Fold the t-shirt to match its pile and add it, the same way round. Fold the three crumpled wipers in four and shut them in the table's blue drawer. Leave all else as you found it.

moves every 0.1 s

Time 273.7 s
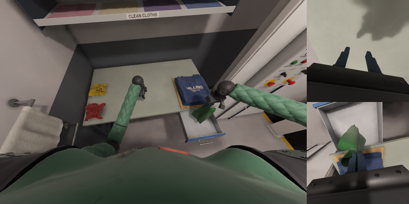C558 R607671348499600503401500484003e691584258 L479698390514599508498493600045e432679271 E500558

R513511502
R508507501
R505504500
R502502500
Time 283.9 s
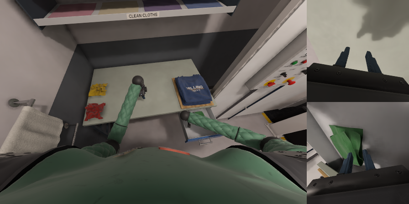C558 R600737352558578524421561495028e657640268 L480698390514599508498493600045e432679271 E500558

R500491497499500508500
R503486496498500511500
R503483494498500514505
R503480494498499515500
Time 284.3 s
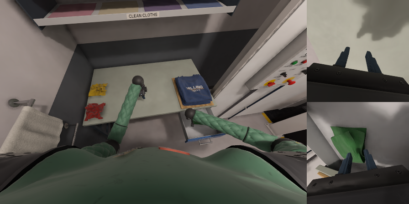C558 R601731350544587522412546494033e664634264 L480698390514599508498493600045e432679271 E500558

R504479492497499515500
R504477493497499515500
R504478493497499516504
R504479493497499515500
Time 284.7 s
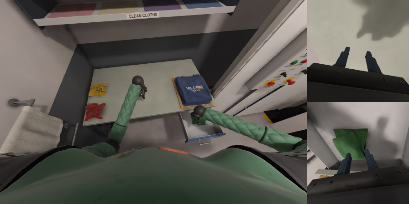C558 R603723348523595519404525490037e674622259 L480698390514599508498493600045e432679271 E500558

R503483493497499514500e518472496
R502487495497499512500
R502490497497500510500
R500494498498500506500
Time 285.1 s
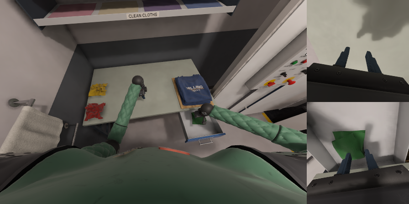C558 R603719346509598515401510489037e680612257 L480698390514599508498493600045e432679271 E500558

R500497499500500502503
hold
hold
hold
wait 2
